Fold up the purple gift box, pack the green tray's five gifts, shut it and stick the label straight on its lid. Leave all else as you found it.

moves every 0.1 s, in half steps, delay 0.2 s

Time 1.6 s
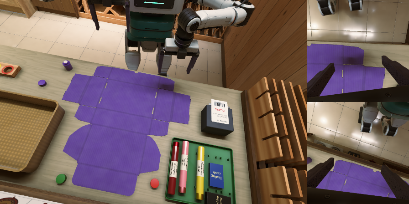C562 R464629415500600500600500501128e398596429 L537652376500600500600500501128e601598414

hold
R500506500 L500506500
R500518500e500518500 L500518500e500518500
R500532500e500532500 L500532500e500534500
R500534500e502536499 L500534500e500536500
R500522500e502524499 L500522500e500524500
L500508500
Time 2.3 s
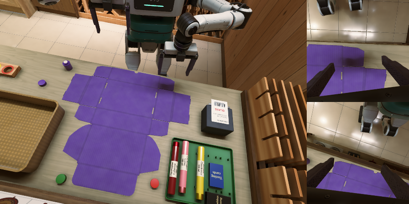C562 R464635415500600500600500501128e398601429 L537658376500600500600500501128e601604414

hold
hold
L500502500
hold
R501506490502508499500 L501504506501496506460
R508516466504526495500e497492506 L504510523508486523460
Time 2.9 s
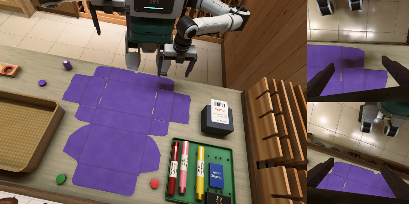C562 R464636415500600500600500501128e398603428 L537659376500600500600500501128e601605414

R513526445507542492500e495484512 L506514536513480536460
R514528435507548492500e499480510 L506512540514478542500
R514530435505550493500e504484503 L505512543514476542500
R514530435505550493500e508498493 L504512541514476542500
R514530435506548490500e509510488 L506512540514476542460
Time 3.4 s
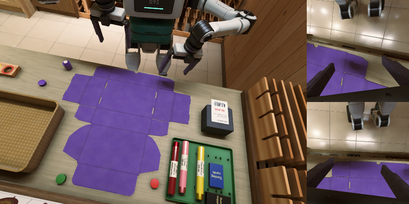C562 R466641403506600505595496469128e398600430 L538662384472596506595526517120e615612420

R514530435506548490500 L505510538516476541466
R514528435504550491500 L505508538516478541500
R516528434505548493500 L507510537515478544500
R513530433507548492500 L509512536513478545500
R513530433505548493500 L510512535512478543500
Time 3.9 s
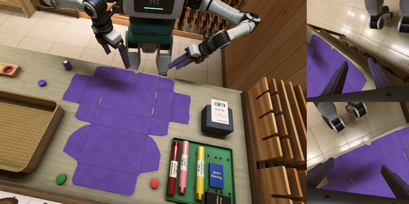C562 R471650383518598506567492426128e402603425 L540665396432573507568558545054e638627444

R513530433504548491500 L513514536510478543500
R516528434504548491500 L519520535505480545500
R513528433505548493500 L527534528496484543500
R514528435507548492500 L534552516484488536500
R511526441505542493500 L533558507474494528500
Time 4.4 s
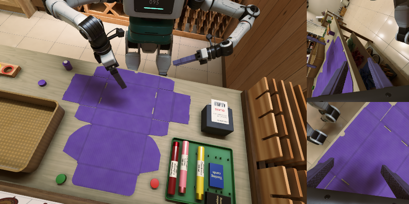C562 R475658365527596502526494404128e408607420 L545670405408539495529576558054e647629470

R506518460502528495500 L521542500478498514500
R504508477501516497500 L507524496487500505500e496528505
R503504485499512498500 L497518495490502503500e493548508
R504506486499510498500 L502522495490500503500e490560515
R504508486501510497500 L507522492490498503500e490556519
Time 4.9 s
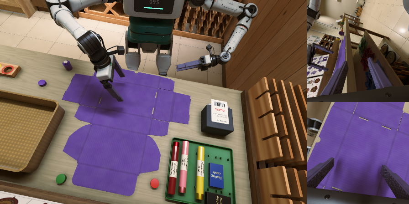C562 R476662355531595498501497400128e411609417 L549680405404524487516588545054e647635474

R503506485501510497500 L507518492490498503500e490544515
R503506485502510499500 L504518491490500503500e487546514
R503506485502510499500 L501518493490500503500e483550511
R503506485501512497500 L501520490492500502500e482548510
R503508480501514497500 L497522486492500502500e479550503
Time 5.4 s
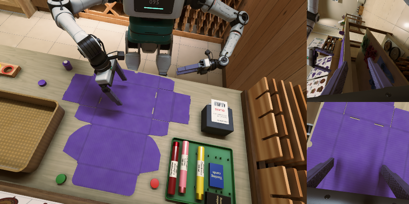C562 R477664351532595496491499400128e413610415 L551686403403519485513592537054e644649479

R503508480501514497500 L493520483493500504500e478546498
R503506489502508499500 L496512489e487526498
hold
R500500500
hold
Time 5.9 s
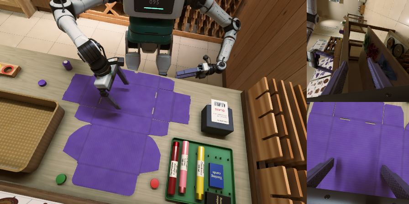C562 R478666348533594494482500402128e415611414 L550690400403517484511594532054e640658479

R499506498
R500522500
R500536500
R500542500
R500538500
R500528500
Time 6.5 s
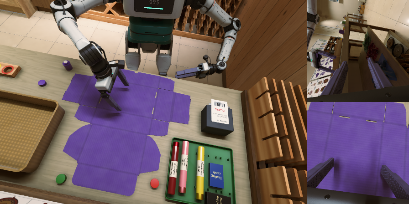C562 R478671347533594494482500402128e415614414 L550690400403517484511594533054e640658479

R500516500
hold
hold
R501512502 L499502498
R502514504 Le495510503
R503516519500504500500 L499502498
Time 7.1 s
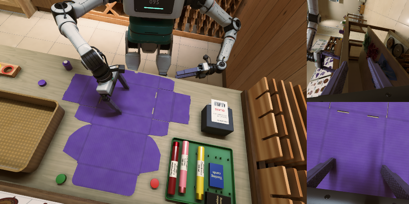C562 R478676347534594494482500402128e414615414 L550690400403517484511594533054e640658479

R509516536500508500500 Le494512506
R509516545501508502500 L500502500
R509516545501508502500 Le492514507
R509516545501508502500 L500502500
R510516547501506502500
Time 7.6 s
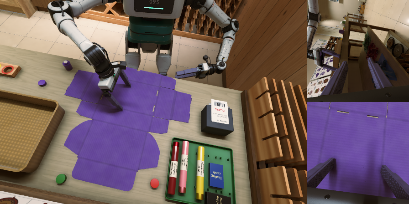C562 R480676354534594492477500403128e408615418 L550690400403517484511594533054e638661480

R507516546501506502500
R507516546501506502500
R507516546501508502500
R509516545501508502500
R506516536
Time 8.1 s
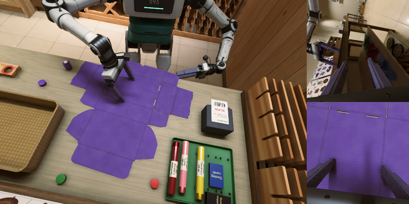C562 R482676365533594489469500405128e403614422 L550690400403517484511594533054e638662480

R504516523501502502500
R501516513
hold
hold
L497500486e491516491
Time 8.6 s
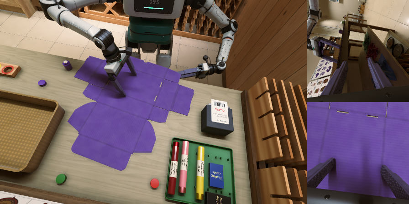C562 R483676371533594488465500406127e401613424 L550690400403517484511594533054e638662480

L494500473499500498508e480530484
L497494470
L498486476500500500500
L495468487
L490452499
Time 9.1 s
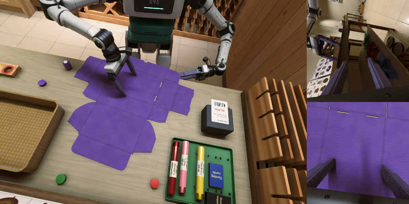C562 R483676371533594488465500406127e401613424 L549689395403517484511594532063e635666476

L482446505
R499516507 L471450509
L459460513
L452470517
L448482517
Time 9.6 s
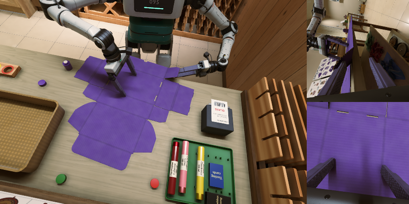C562 R483676371533594488466500406127e401613424 L544677395403518484512594532062e638661476

L444490515
L441494510
L443494504
L458494503
L475494500
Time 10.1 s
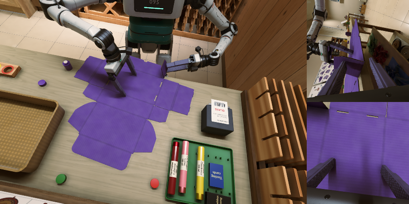C562 R483676371533594488466500406127e401613424 L529673399403517484511594532062e635664472

L488496500
L496500500
hold
L500500500500500500460
L500500500500500500460
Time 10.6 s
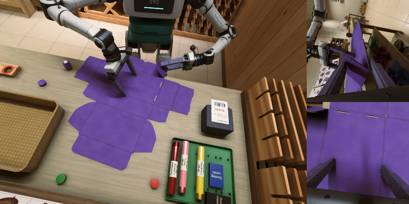C562 R483676371533594488466500406127e401613424 L524672399403517484511594532062e634665471

L500502500500500500460
hold
L501500497
L500498496500500500490
L500498496500500500477
hold
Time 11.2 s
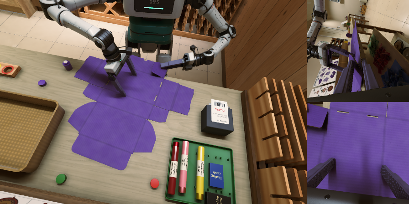C562 R483676371533594488466500406127e401613424 L524672400403517484511594532023e634665471

hold
hold
hold
hold
hold
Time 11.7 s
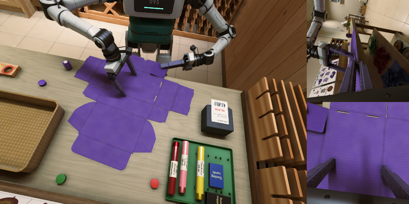C562 R483676371533594488465500406128e401613424 L524672400403516484510594532009e634665471

hold
R499470503
R498424501501498502468
R490394494497500499500e500454509
R476398493495506496500 L500502500503500496500
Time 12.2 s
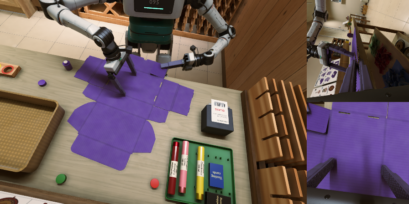C562 R483668371533594489466500406128e401610424 L524672399402515484510594532008e634666471

R450412491495512491500 L499500498511500491500
R429426491493516488500 L500494496521500488500
R416438492491520484500 L499492494527500487500
R411444492491524484500 L499490494527500487500
R408448491491524484500 L499488494527500487500
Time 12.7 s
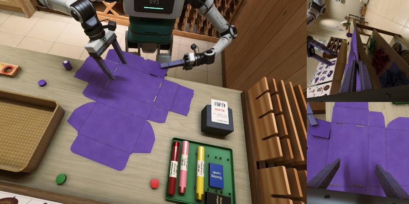C562 R468645369539590478455498411096e391606435 L524670398403521486513589543008e635662467

R408448491491524484500 L499484494528500489500
R408448491492524482500 L498480492527502492500
R410456490496526480500 L498476492527502492500
R423478490508528473500 L500468491528502496500
R440500490520528466500 L501460490525502500500
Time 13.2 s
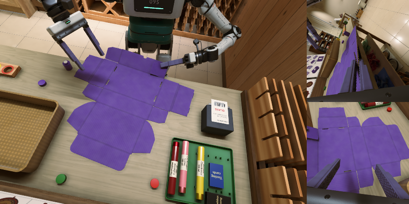C562 R443631367547580462435502424096e380610452 L523665396405531493520575563008e635657457

R457518487525526463500 L500452488525502504500
R468528488528524464500 L500450488523502505500e493486470
R476534490533524464500 L500448488522502506500e493486470
R484536491532522462500e498510501 L501448486520502507500e492490473
R485538490532520462500 L503448485519502510500
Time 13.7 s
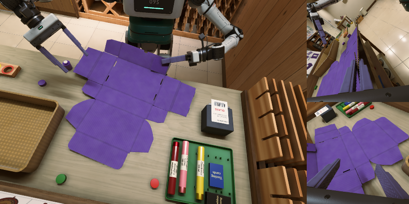C562 R431635364564570467426542448096e378615456 L524652393405530501520561577008e633653449

R484536488533520464500 L502448483516502509500
R486538487533520464500 L502450483515502510500
R486538487532520462500 L503452485515502510500
R486538487533522464500 L500462488511500508500
R486536487533522464500 L501476493507500505500
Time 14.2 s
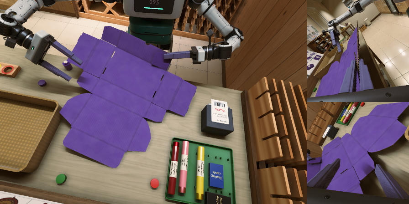C562 R427645361580553472442579480096e379619454 L525638389403522507517551584008e630651442

R484536488532520462500 L500488496
R484534488529518466500
R491520491519512480500 L500502500503500501500
R498506496
hold
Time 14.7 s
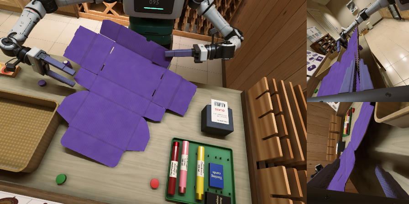C562 R424654358589534469468594511096e380625452 L525635387402519507516549586008e629651440

L500500500504502500500
hold
hold
R529504491499500498500
R557506480498500496465
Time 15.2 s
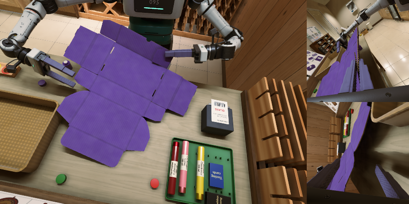C562 R424654358589535469467594512096e380624452 L525635387402520508516548586008e629651440

R569508476
R569508476499500498500
R567508477e510498481
R567510477499500498500
R567508477
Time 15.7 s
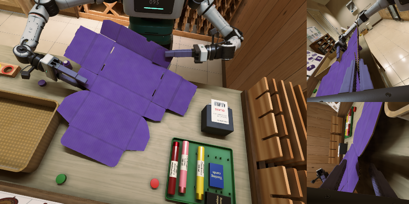C562 R441656352589533469469595511061e382626447 L525635387402520508517548586008e629651440

R564508479499502498500
R548506483
R531502490497498499460 L498502501
R519488497484490500460 L500520504509502500500
R513476499470480500460 L502540508512502498500
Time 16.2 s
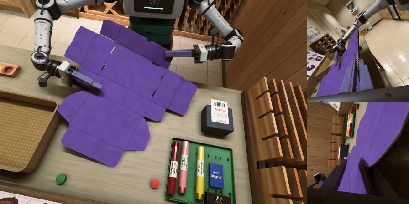C562 R455658347590531469470595509061e385627441 L525635388402520508517548586008e629651440

R508480502465476503500 L500552509513504495500
R503492505464476506500 L499556507514504488500
R503500510464478506469 L496558505512504484500
R501504511463478507500 L493560504510504481500
R501508513464480509500 L492560502510504481500
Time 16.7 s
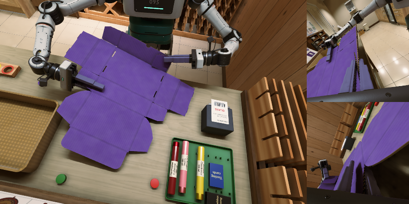C562 R457655348594526479469591474021e389629436 L525648389404524513521538590008e628653442

R499510514464482509500 L493556499510504481500
R499512514465482510500e502498499 L493538499510504481500
R499516514463484511500 L494518497510502481500
R499518519462484514500 L494510497509502484500
R498522522461484517500 L493508495509502484500
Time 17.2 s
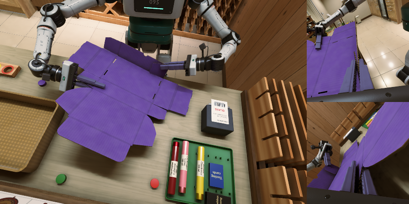C562 R457657351595527485470574440012e389631436 L523660389409537518529526592008e625653437

R501524522462486519500 L492508493509500484500
R503524521462488519500 L492510493509500484500
R504528520462490519500 L492514493510500485500
R506528519462492519500 L492516493511500487500
R508520518464494522500 L494514494512500489500
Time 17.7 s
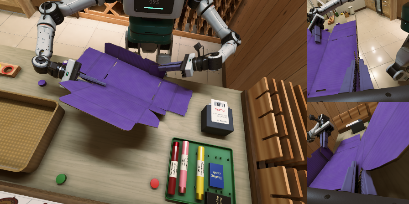C562 R457663357592535484469543415010e386632442 L521661388415548523533514593008e621649430

R509510516467496527500 L498514492514498492500
R508506514466496530500 L500512491513498495500
R506508511467498527495 L501512493512498493500
R502506504479500516495
R500502500494500506495 L503510496505500497500
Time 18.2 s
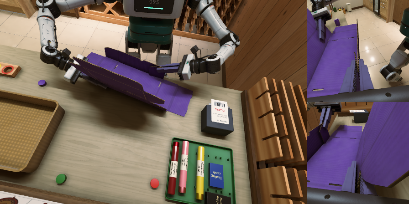C562 R458666361584548474467506406010e380629450 L519662386418550528534502594008e617647426

hold
R500502496499502503500
hold
R495502496
hold
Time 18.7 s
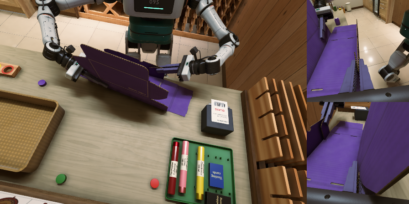C562 R459666362583550474468504405006e380629451 L519662386418550529533500594008e617647426

R495502496496502502490
hold
hold
hold
hold
hold
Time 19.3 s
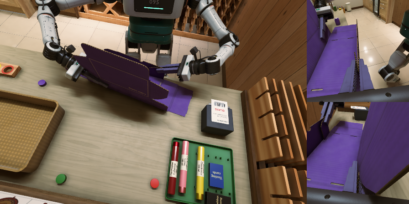C562 R459666362583550473467504406005e380629451 L519662386418550529533500594008e617647426

hold
hold
L504510500501500497540
L504510500501500497540
L504510500502500499540
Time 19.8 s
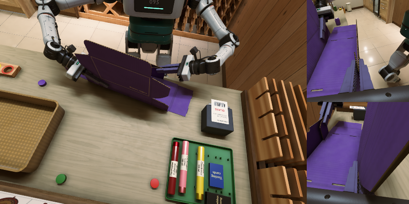C562 R460666362582550472466504406003e380629451 L519662386418550528533501594008e617647426

R495502498498496501500 L502506499502500499540
hold
hold
hold
hold
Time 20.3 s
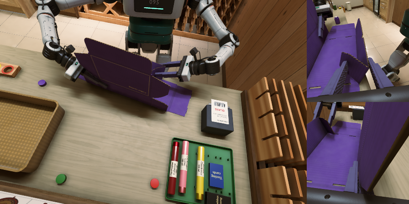C562 R458666361582550472466503406003e380629451 L519663386418550529533500594055e617647426

R503504505 L517496493498502501500
R506504506500500500500 L542490481493506504500
R507504508500502500500 L563488474491506505500
R507506508500500500500 L572492477492504502500
R507506508 L558498461493496499460
R505506504500496500500 L532504430496486497460
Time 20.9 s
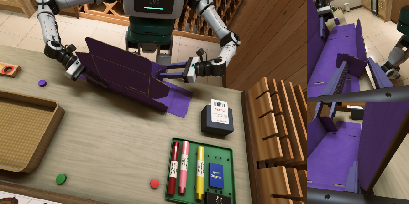C562 R459666361581550468462503408003e379628453 L529661382418550529536505593054e619646427

L512508409497480495460
R500506500 L506508403497476495500
L509506401497474495460
L508506399497476495469
L507508400494476494500
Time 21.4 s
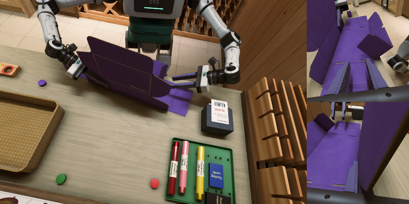C562 R460666362581550470464503407003e379628453 L537662361416553515522508597020e613641421

L507508400494474494500
L501508402497474495500
L484512404498478496500
L457516430498482496500
L431522470
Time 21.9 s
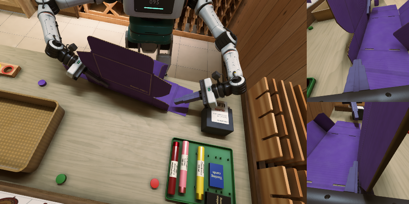C562 R460666362581550470464503407003e379628453 L538664335417556495501509600000e597633411

L444520506499494498500
L487510535
L515502556
L511500565e581522544
L496500566e565516539
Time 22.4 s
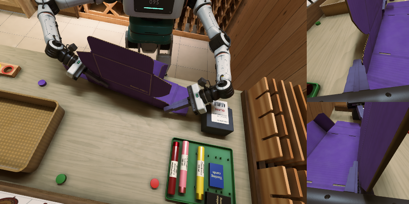C562 R460666362581550470464503407003e379628453 L529668334419557489494510599000e603640415

L481500565
L467500557
L454500548
L444502535
L439502522
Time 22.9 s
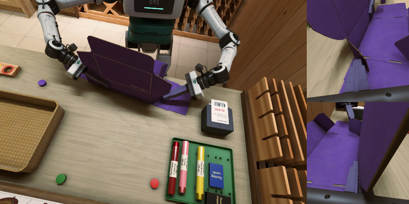C562 R460666362581550470464503407003e379628453 L525667350419557488493511599000e615643423

L437500505
L436500487
L448500476
L467500477
L485498485
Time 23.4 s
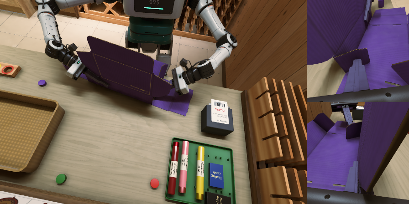C562 R460666362581550470464503407003e379628453 L508668352419557489494510599000e606644418

L494500494
hold
hold
L527486515501492497540
L551470531503482496540
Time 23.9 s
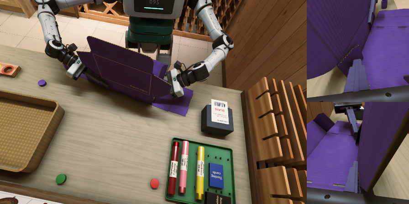C562 R460666362581550470464503407003e379628453 L505668350419557489494510599000e604643416

L559456529509470491540
L553448517515462485540
L549442510517460481540
L543446508519458480526
L527458515516454487500
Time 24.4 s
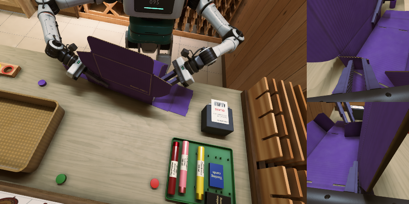C562 R460666362581550470464503407003e379628453 L518657356429565474470505595045e619632423

L510474522511452491500
L495490528508450493500
L485500531504450495500
L483514535500450500500
L487528535494454506500
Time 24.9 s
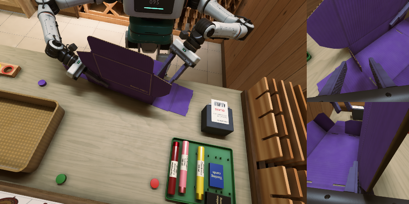C562 R460666362581550470464503407003e379628453 L522649361452575455432500573060e618621422

L494548526484472513500
L501568518477490517500
L505576513475498516500
L503570514475500516500
L501550513480502513500e526556538
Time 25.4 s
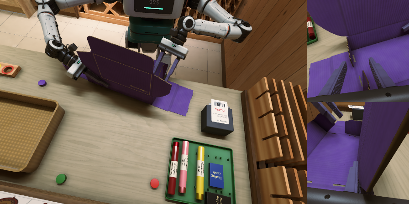C562 R460666362581550470464503407003e379628453 L520661369460564434415500552060e621632425

L499532507486500508500e512530521
L493522488e496516502
L489518472502498499500e483508486
L490506465509494495500
L492492461512490493500
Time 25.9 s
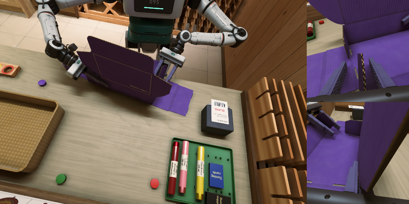C562 R460666362581550470464503407003e379628453 L519672369456551426414500552060e623641429

L494486460509486495500
L493488458504484498500
L492490456500484500500
L490494457499486498500
L492500465499488498500
